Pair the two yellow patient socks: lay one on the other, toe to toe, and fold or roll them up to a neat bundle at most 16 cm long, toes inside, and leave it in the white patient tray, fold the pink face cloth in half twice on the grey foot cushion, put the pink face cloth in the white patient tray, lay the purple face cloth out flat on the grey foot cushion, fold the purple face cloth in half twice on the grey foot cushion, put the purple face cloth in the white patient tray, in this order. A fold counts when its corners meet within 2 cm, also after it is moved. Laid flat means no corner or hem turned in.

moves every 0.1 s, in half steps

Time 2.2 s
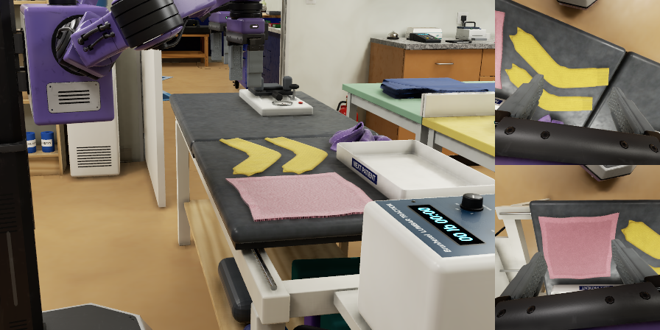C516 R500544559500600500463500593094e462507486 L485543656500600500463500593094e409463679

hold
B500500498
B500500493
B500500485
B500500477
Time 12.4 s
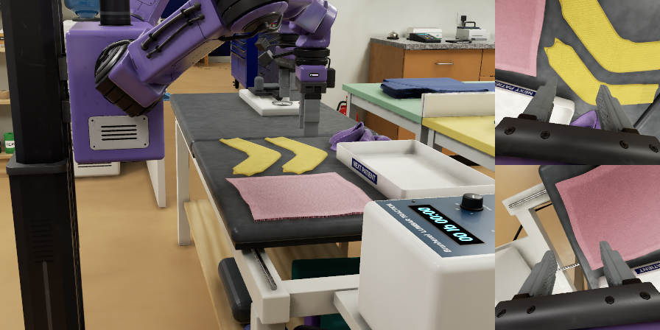C516 R532564535500600500497500600063e503497460 L530564630501600499467501594058e454476652

R499546646504524498491e557480632 L490548627500484500488
R499546643503524500500e550488637 L490548627500484500500
R499548643503524500491e543498639 L490548627500486500489
R499546643503526500500e533506641 L491548628500486500500
R498548645504526498494e525516642 L491548628500486500492
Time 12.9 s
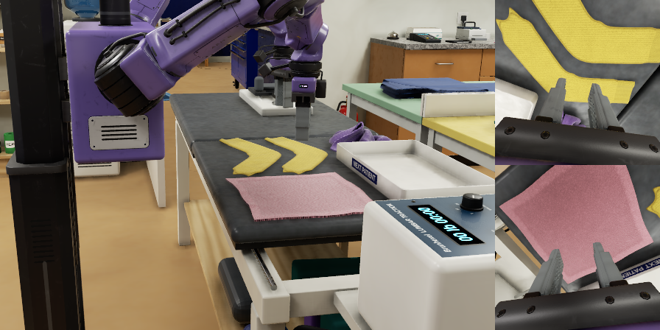C516 R532574567500600500516500599045e513494489 L528574659501600498456502590034e452483663

R498546645504526498500e515524641 L491548628500484500500
R499548643504524498500e507534640 L490550627500484500500
R499554640504524498500e502544637 L491558622500484500500
R500562636504524498500e494554634 L492566615500486500500
R499574622503520500500e491566622 L491576601501490498500
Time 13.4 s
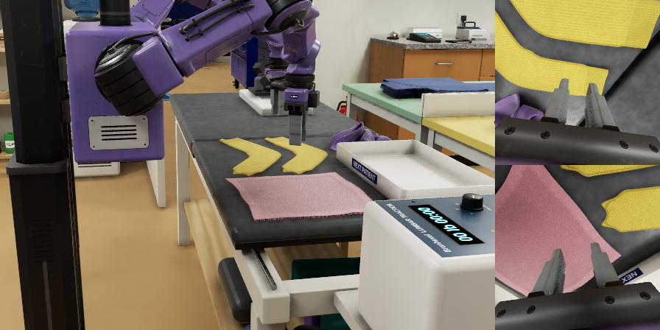C516 R532585595500600501533499594039e515501517 L526586684501600497447503585026e452492672

R501582605503514500500e487572606 L493582584501492498500
R501580578e490570581 L494576561
R501570554e491558556 L497564543
R500546530503502497500e495536533 L500540521
hold
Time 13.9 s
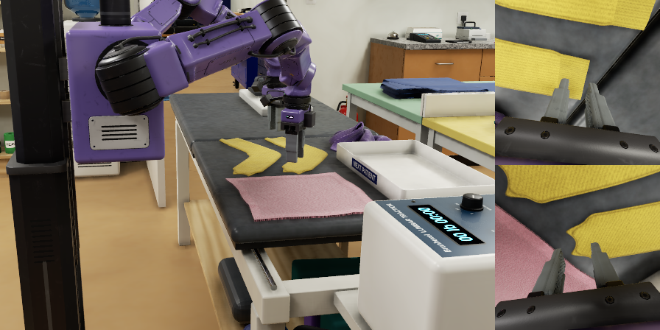C516 R532599610500600502539499592039e513514534 L525599697501600497444503583026e455502677

hold
hold
hold
R501522498500498500500 L498520499
R501540498 L498540499500502500500
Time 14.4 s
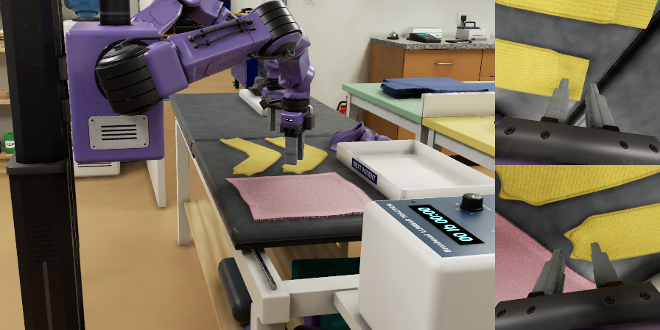C516 R533601611501600502539497592039e513515534 L525601698502600498444503583026e456503677

R500550497 L498548496
R500544497500498500500 L500544497
R501528498 L500528497
R500514497
hold
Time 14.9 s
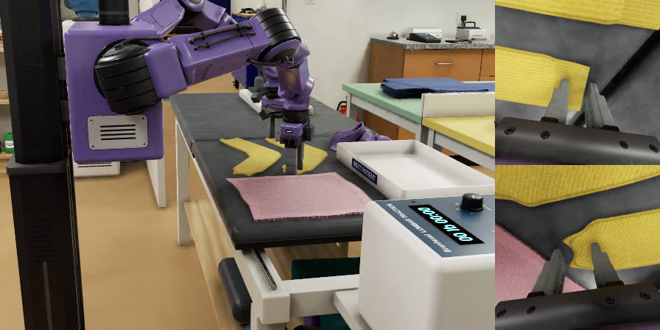C516 R533608611501600503538497592040e513518536 L525607697502600498444503583026e458506677

hold
R502508504 L501508498
R503504508499500502491 L503506497499500502495
R504504511 L504504493
R505504512500500500490 L504504493499500502494
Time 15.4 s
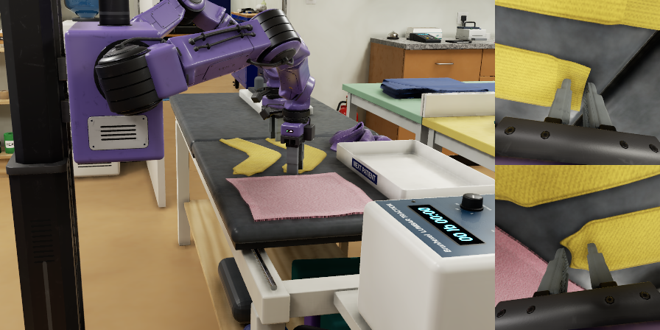C516 R533608612501600503538496592021e513519536 L525607696502600497444504583016e458506677

R505504512 L505504491
R505504512501500498492 L504504493498500499495
R505504512 L505504494
R505504512503500500494 L505504494498500499495
R505504510502500501494 L504504495497500500495
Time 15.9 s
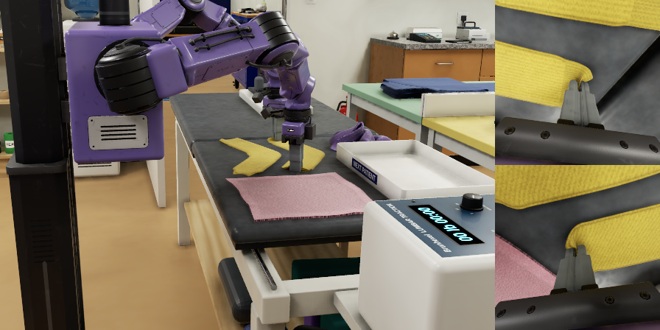C516 R534608614502600504538495592004e512520538 L526607695503600496445505583003e458505677

L504504495
R502504504
hold
hold
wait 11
R495474496e505488491 L493474502
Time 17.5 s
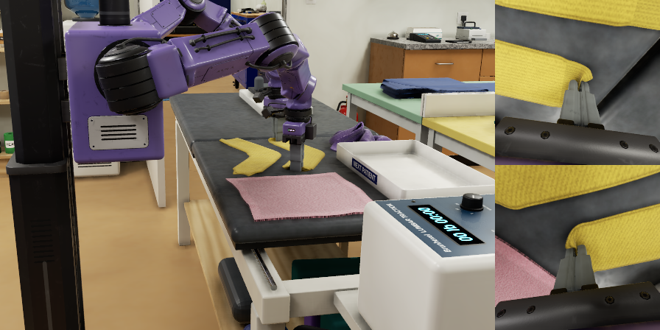C516 R534608615502600505538495592004e512521538 L527607695503600496445505583003e459506677

R490444494 L488442505
R482412490 L478410504500498500500
R469396484 L463394502e435446498
R445406478500498500500 L436404497e415446503
R422426477 L412428494502498501500e400452502
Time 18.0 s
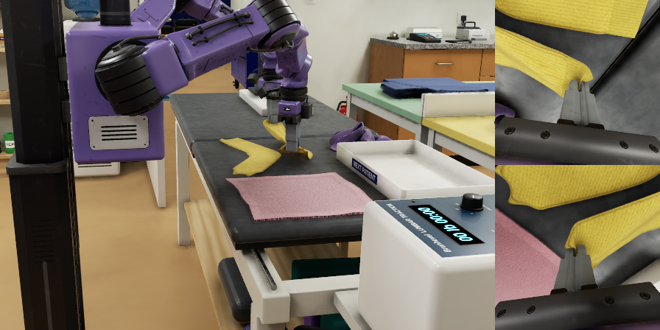C516 R531594613502600505538495592003e512509533 L523594695503600496444505583003e448497677

R401458477 L393460488e391460503
R389488477e482450484 L384490483500496500500e396466497
R398528482e486474501 L392528480e433466486
R414560488e490500518 L407560479499496502500e476466476
R437584495499498502500e493520529 L432584483e521474476
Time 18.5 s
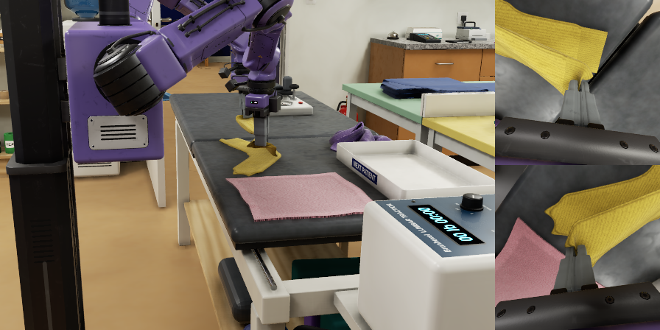C516 R511589609502600505538495593003e509500531 L502589693504600496443506582003e431489675

R457592500e498532533 L454592486e539492489
R472582502e499534531 L470584492
R479564500500500500504e499526523 L478566494500500500505
R485536492 L484538500
R489514488501500498512 L489516504500500500506
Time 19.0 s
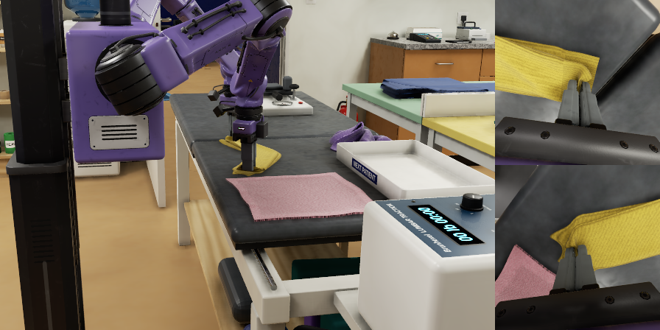C516 R503606609502600504537496593005e508506536 L493606691503600496442505581006e437490675

R493502483 L491502508
R495500482500500500512 L492498509500500500508
R493500483 L494498510
R493498486500500500511 L495496509500500500507
R496486489 L495486506
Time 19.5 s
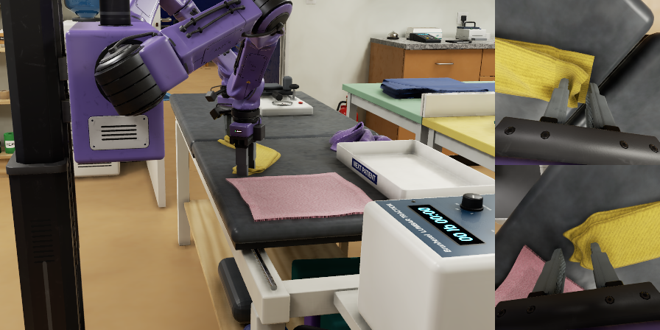C516 R502606606502600505537495593039e508504535 L491606692503600495442505581027e435490675

R498476493 L497476503e496482486
R500476497 L500478500e499482486
L500486500e504488490
Le501496496
hold
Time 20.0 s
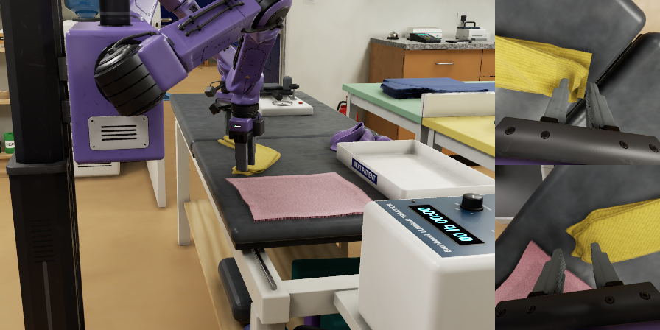C516 R501603605502600505537495593039e508501533 L491603693503600496442505581027e435488674

hold
hold
R505468488499498502500 L502466486502508501500e503470473
R508436475499496502500 L504432469503518500500e505442443
R516406461 L508404446504530501500e506418415
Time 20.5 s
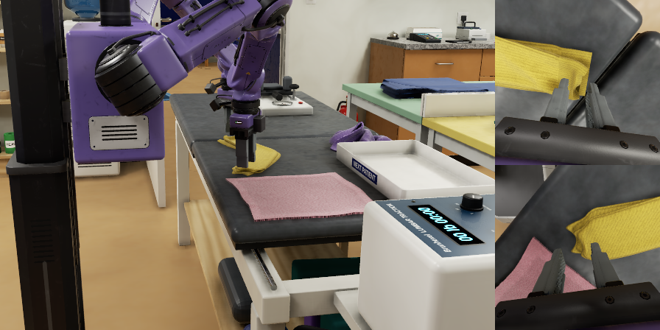C516 R502599604502600504536496593039e508499530 L491599691503600496445505583027e435484670

R519394445499494502500e503448420 L511396424504536501505e505416400
R527402427497494500500e505452406 L517412403504540501500e511424390
R534418413497494500500e507460395 L520436387504542501508e522434384
R542444395497494500500e508470385 L523464374504544501500e529450392
R544464384497494500500e509482380 L525484365504544501504e528466410
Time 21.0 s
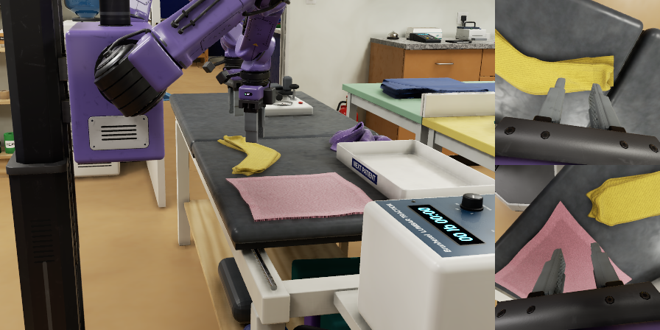C516 R508581589501600504532496594039e509490511 L495582672502600499470501595036e439469648

R546480375497492500500e506492378 L527498361504544501500
R547490374496492502500e502502377 L527506361504544501504
R549494375e496508377 L525508362504544501500
R549496375496494502500e491514377 L525508360503544500504
R547494374497494500500e482520378 L522508360502544501500
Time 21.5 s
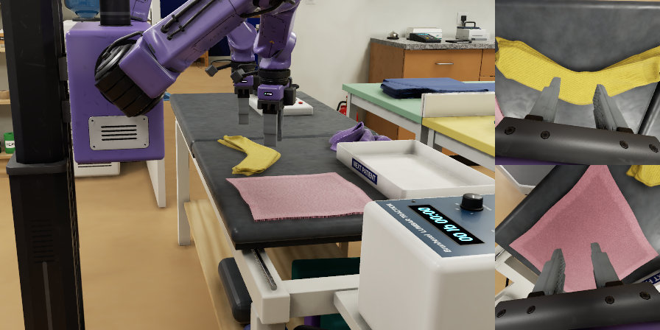C516 R517577564501600503528497596039e510490485 L500583644501600503501497600048e444465634

R547496374497494500500e475526380 L516508357502544501500
R547496374497494500500e469530384 L507512359503544500500
R547496374496494502500e465536389 L496522363503544500500
R545496380496494502500e462538398 L491546380503536500500
R543496388496494502500e460540409 L492566403500526500500
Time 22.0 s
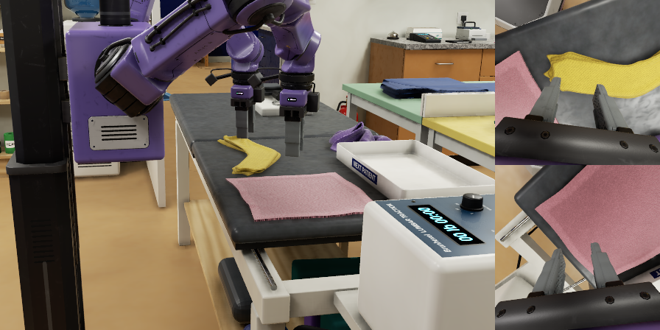C516 R527576539500600502524498597039e503496461 L501586616502600506530494595048e449465622

R537498407e464536429 L497574431500516500500
R528498429497496500500e471530448 L500568455497508500500
R517500456 L501546474
R507500477
R502500491
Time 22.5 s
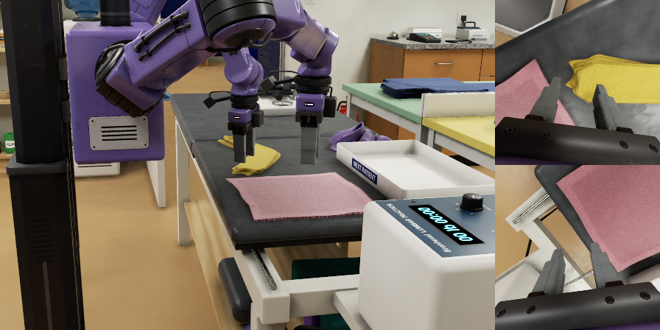C516 R532576525500600501521499598039e498502450 L501598607502600506537494593048e460470614

hold
hold
L499524502
L497544503
L497556503
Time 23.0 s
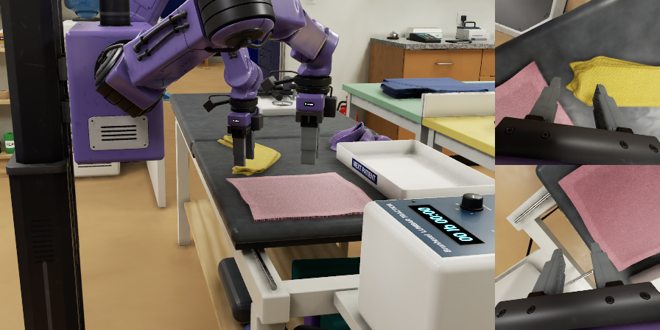C516 R532576524500600500521500598039e497502450 L501600607502600505537494593048e463471614

L500550503
L502532504501498498500
L503516508503498497492
L504506511505500497500
L504504514505500497490
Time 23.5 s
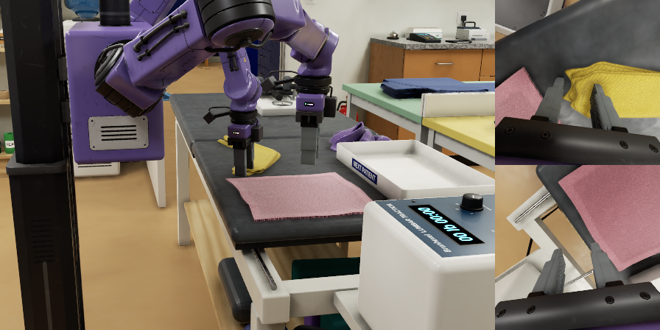C516 R532576524500600500521500598039e497502450 L501607608503600507536493593040e468475610

L504504514507500498500
L505504515504500498490
L505504515507500498500
L507502514505500497492
L507502514507500498500
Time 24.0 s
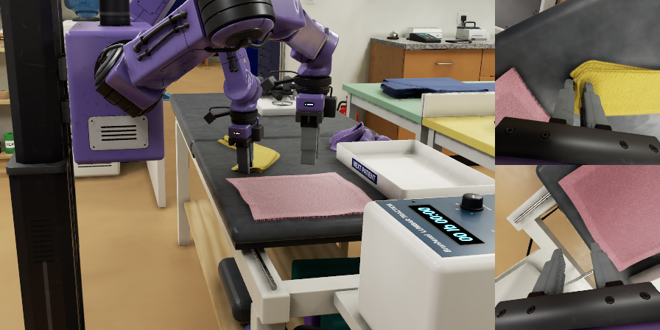C516 R532576524500600500521500598039e498502450 L502607610505599511536488592014e467475607

L505502512504500498493
L504502511503500500493
hold
hold
L500502503
hold
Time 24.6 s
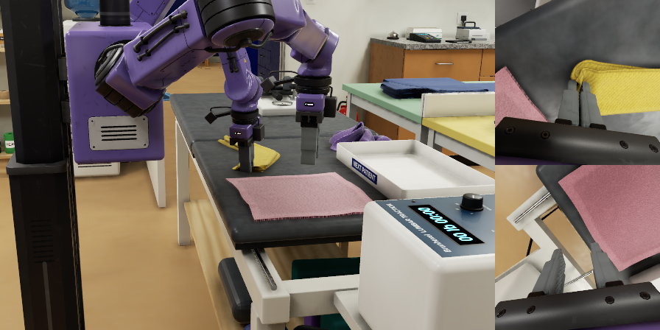C516 R532576524500600500521500598039e497502450 L503607612505599513536486592006e467475606

hold
hold
L500474516496488499500
L500444530491478498500
L500418548487468497500
L500406561486462498500
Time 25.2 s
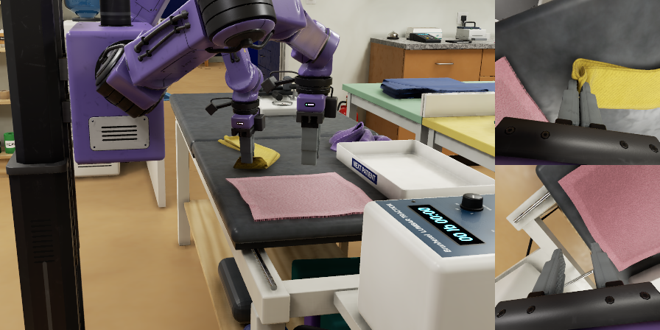C516 R532576524500600500521500598039e497502450 L503600616505599510527489596006e461471613

L499408574483458498500
L501414584483458498500
L500428596482458500500
L501444605483458498500
L499464613483456498500
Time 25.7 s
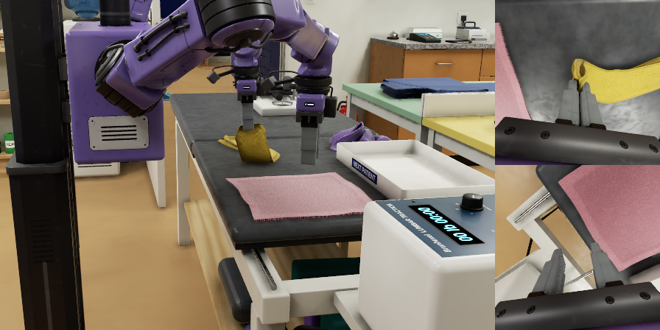C516 R532576524500600500521500598039e497502450 L503583634505600499498501600006e445465632

L500486618483456498500
L502510619483456498500
L502532616484458500500
L501554610484458500500
L499572601486458498500
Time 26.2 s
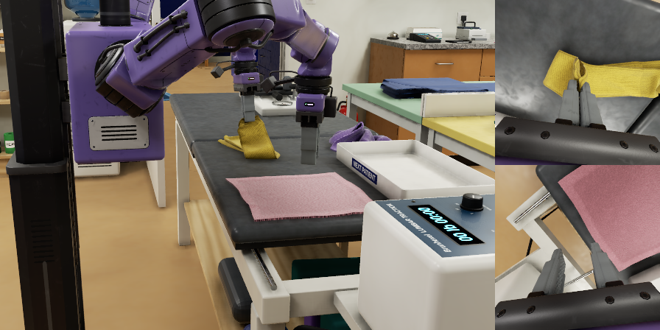C516 R532576525500600500521500598039e497502450 L504585657508599488468514594006e443470648

L500582585486458498500
L499586571486460498500
L501578554489468498500
L498564538491474498503
L499538523
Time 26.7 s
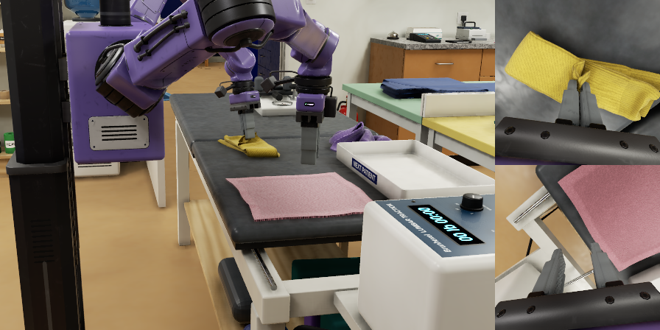C516 R532576525500600500521500598039e497502450 L504601671513597480446524581006e448481663

L497516516500492500512
L495500512503496503500
L492492512507498504516
L490484515512500508500
L490478515516500512500
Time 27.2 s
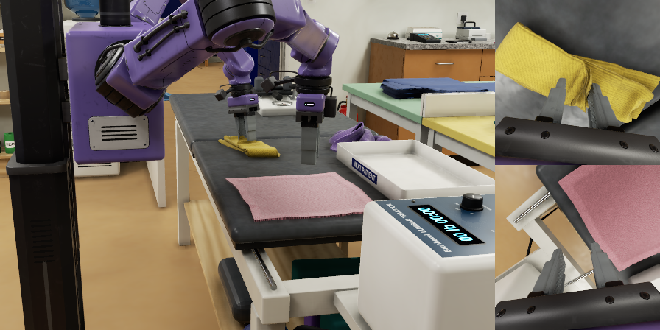C516 R532576525500600500521500598039e497502450 L502602674513598483442521579034e449481663

L491472511521500516500
L496470505522500517500
L498470499521500516500
L501472496518500513500
hold
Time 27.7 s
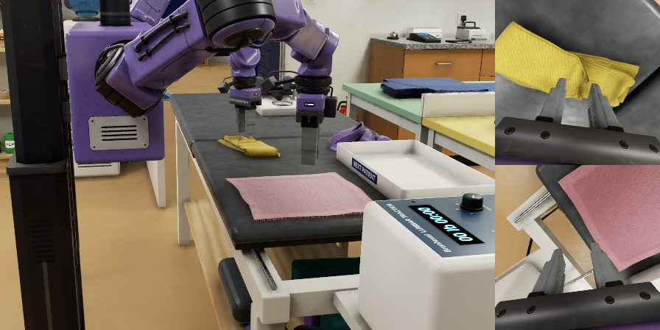C516 R532576524500600500521500598039e498502450 L501596675502600498441503581034e456475649

L500490500
hold
hold
hold
hold
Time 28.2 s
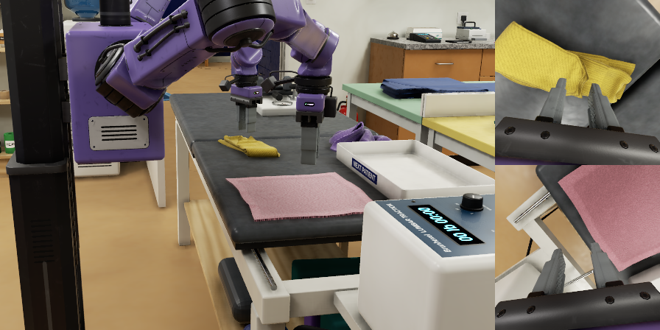C516 R532576525500600500521500598039e497502450 L501595675500600500441500581034e457475647

L483502522498500499500
L466504547494500498503
L450504568491500495500
L447506573490500494500
L452506564492500493500
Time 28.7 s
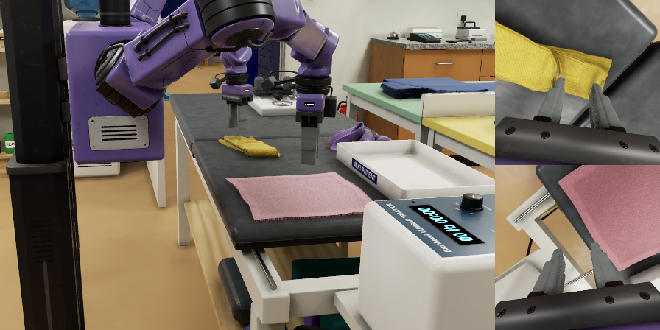C516 R532576525500600500521500598039e497502450 L494596685503600495441506580037e450476655

L461504551
L475502531
hold
hold
hold
hold
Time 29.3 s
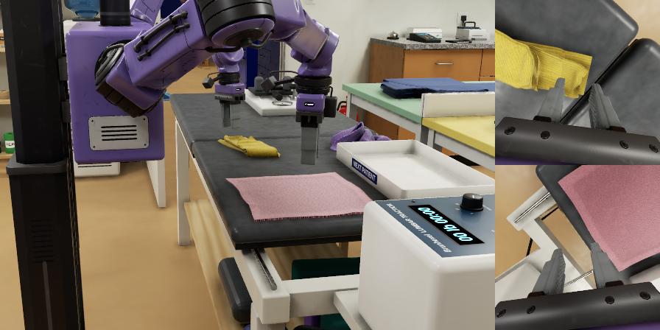C516 R532576525500600500521500598039e497502450 L490596691505600494441507580037e445477660

L503526503500504500500e506516521
L505552504500506500500
L506566505
L506560505
L506538500498502499500
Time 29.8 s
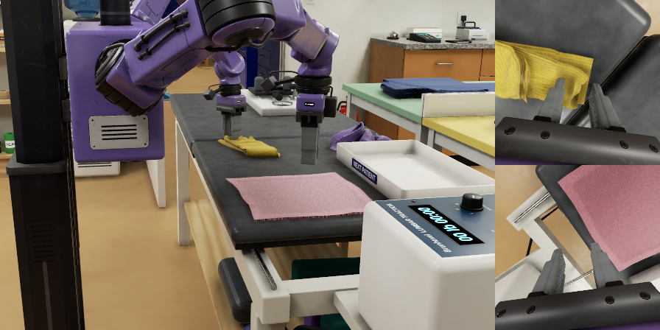C516 R532576525500600500521500598039e498502450 L491606692504600494443508582037e449483665

L505518494497502497492
L507504492495500496500
L505502491495500496488
L507502492495500496500
L505502491494500498492
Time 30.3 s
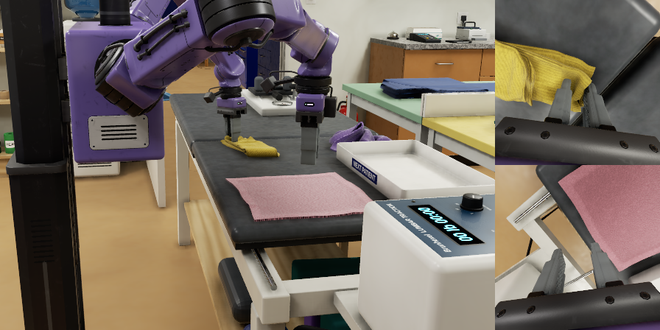C516 R532576524500600500521500598039e498502450 L492607690507599491444511582014e448484667

L506502490494500498500
L506502490494500498493
L505502491497500497493
L502502494
hold
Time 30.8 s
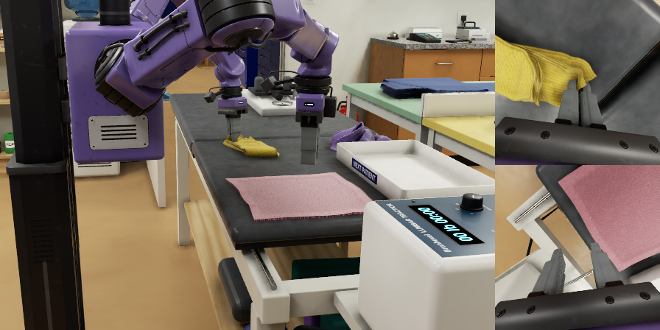C516 R532576524500600500521500598039e498502450 L493607688508599488444514582006e447485668

hold
hold
L505472488505502504500
L514442475509504505500
L524414457513506509490
L532404443516506512500
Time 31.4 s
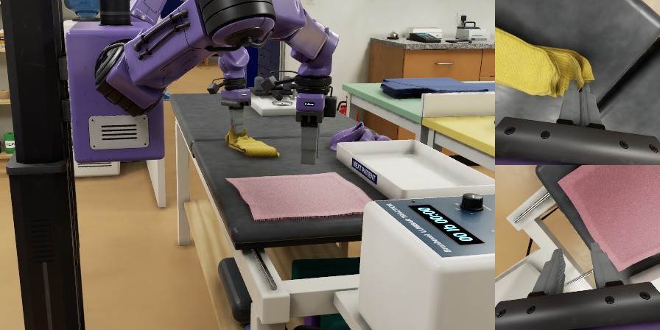C516 R532576525500600500521500598039e498502450 L496598684505600493446508583004e448479661

L539410428518506513500
L544424416519506512500
L551448406519508512500
L553474400519508512500
L555508399519508512500
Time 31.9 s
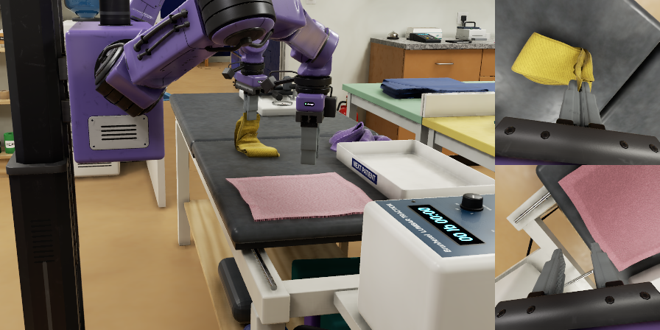C516 R532576524500600500521500598039e498502450 L505585666497600508450492586004e455470637

L552538405518506513500
L547564416516506512500
L538576432515506510500
L527574449513506506500
L518560465510506504510
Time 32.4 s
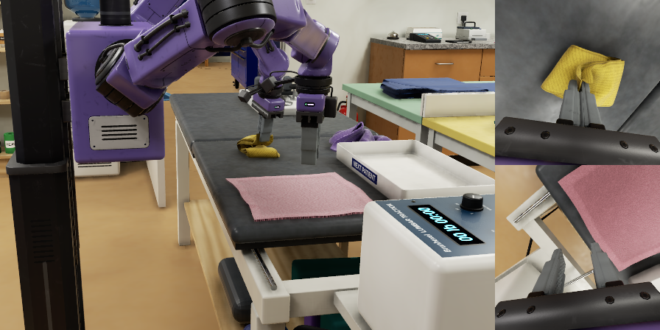C516 R532576524500600500521500598039e498502450 L514598651489598519454478586004e471477620

L509538478506504502505
L508516485502502501511
L508500488497500497500
L508492488494500495534
L509484487488500492500
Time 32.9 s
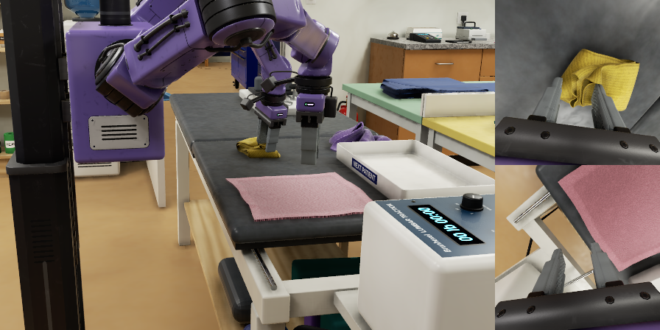C516 R532576524500600500521500598039e498502450 L515600648490598519455479587044e475480617

L510478485484500488500
L509470489479500484500
L505466494478500483500
L500464500478500486500
L497466503482500490500
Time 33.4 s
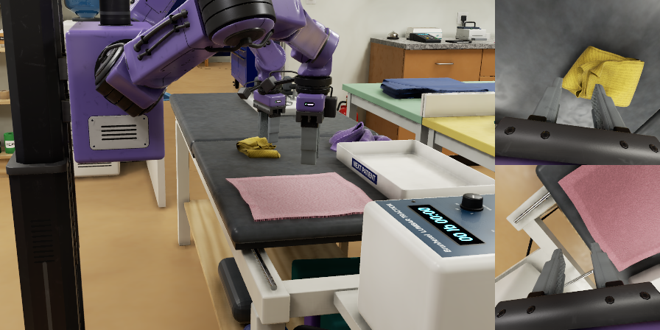C516 R532576524500600500521500598039e498502450 L517595646500600507454494589044e467474627

L497476503490500494500
hold
L500496500498500499500
hold
hold
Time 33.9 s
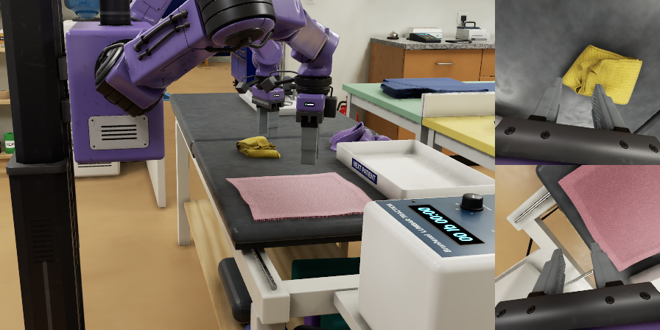C516 R532576524500600500521500598039e498502450 L517592647503600502454500589044e463473631

L493494502515506510525
L489488504527512521500
L490486502527514521500
hold
L497496500
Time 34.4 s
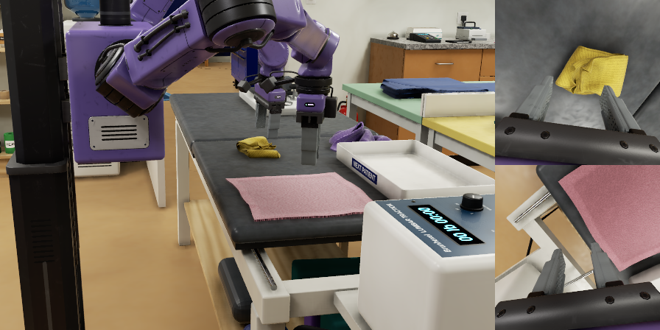C516 R532576524500600500521500598039e498502450 L515590647494599514460484590069e466473621

hold
hold
hold
hold
hold
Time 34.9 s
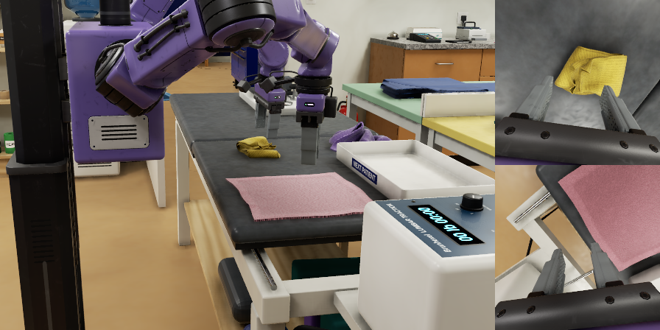C516 R532576524500600500521500598039e498502450 L515590647493599515461483590069e466473621

hold
L500526503501500498503
L500552506
L500572506
L499574507498498499500
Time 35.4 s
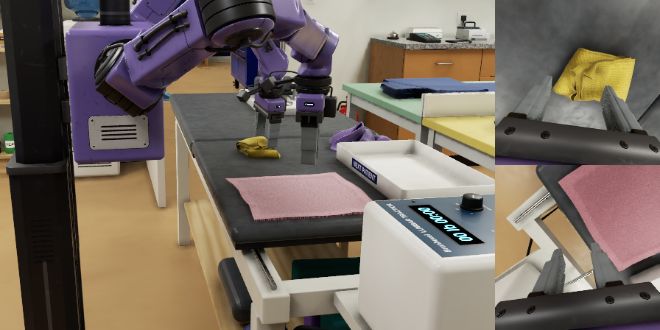C516 R532576524500600500521500598039e498502450 L515598648493599516461483590072e470476621

L500564506
L498550506
L496532507503500500500
L495516509506500502491
L495506512507500504500
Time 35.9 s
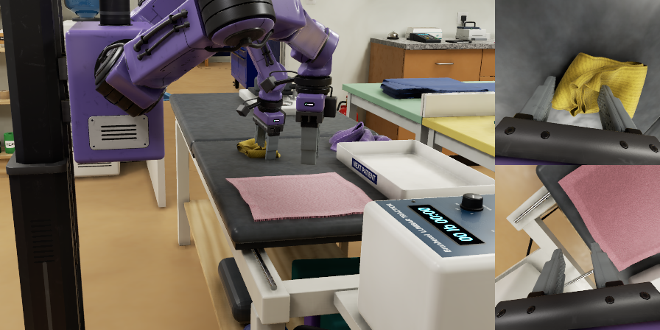C516 R532576524500600500521500598039e498502450 L515606649493598516460483590062e476481622

L495504514507500504490
L494502516507500504500
L494502516506500502490
L492502515506500502500
L494500513507500504490
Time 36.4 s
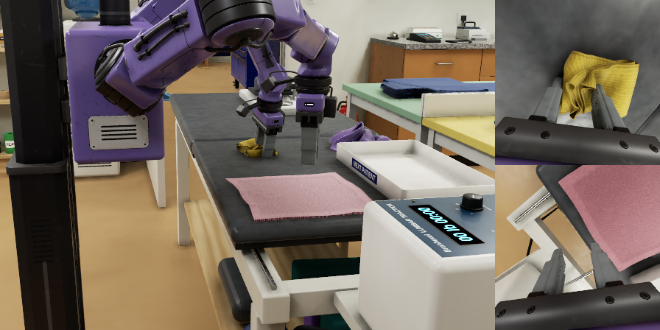C516 R532576524500600500521500598039e498502450 L513606652491597521460477589034e477482619

L494500513509500502500
L494500513509500502490
L492500515507500504500
L492500515506500502490
L495500512503500503490
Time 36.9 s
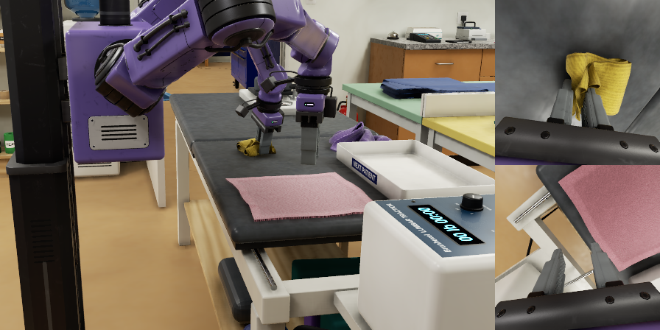C516 R532576524500600500521500598039e498502450 L512605655489596527461471587017e478483616

L496500507502500501491
L497502503502500501491
L497502500500500500493
L497502500500500500493
L497502500499500502494
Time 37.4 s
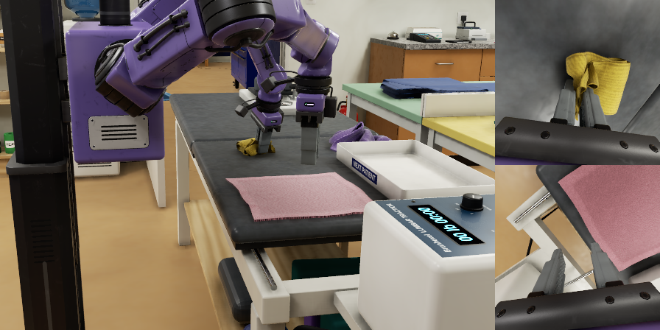C516 R532576524500600500521500598039e498502450 L512605655489595528461470587013e478483615

hold
hold
hold
L500504500500500500500
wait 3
L497502500
hold
hold
